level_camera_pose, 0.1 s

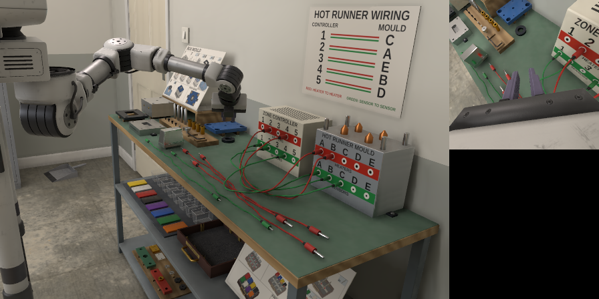R 24 327 1305, 1 70 72, 100 0 -2, 21. Base. Camera 505, 1 32 95, 100 -3 0
R506582576501570572600500498021 B500500500

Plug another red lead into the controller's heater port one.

R500585575490570571599500514021
